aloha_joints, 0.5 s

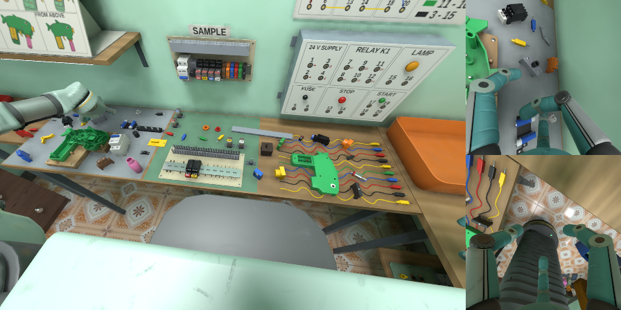R joints 100 112 -85 132 -130 129 -26, 199 -500 159, 0 0 -100, -100 0 0, 73, tips 0 -45 147, 38 22 147, -38 22 147. L joints 92 70 -112 84 -159 64 62, 579 652 91, 52 56 -64, 54 37 76, 67, tips 0 -27 106, 42 -24 146, -42 -24 147. Torso joints 321. Base. Head 7 55. Camera 95 9 545, 57 7 -82, 12 -99 0
[1.598, 1.217, -1.947, 1.458, -2.775, 1.124, 1.081, 0.47, 0.000, -0.027, 0.106, 0.042, -0.024, 0.146, -0.042, -0.024, 0.147, 1.741, 1.953, -1.478, 2.299, -2.262, 2.251, -0.454, 0.52, 0.000, -0.045, 0.147, 0.038, 0.022, 0.147, -0.038, 0.022, 0.147, 0.321, 0.000, 0.000, 0.000, 0.122, 0.953]

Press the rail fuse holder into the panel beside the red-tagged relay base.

[1.552, 1.148, -1.959, 1.218, -2.589, 0.999, 0.984, 0.47, 0.000, -0.027, 0.106, 0.042, -0.024, 0.146, -0.042, -0.024, 0.147, 1.740, 1.954, -1.473, 2.299, -2.262, 2.256, -0.456, 0.52, 0.000, -0.045, 0.147, 0.039, 0.022, 0.147, -0.039, 0.022, 0.147, 0.320, 0.000, 0.000, 0.000, 0.122, 0.953]
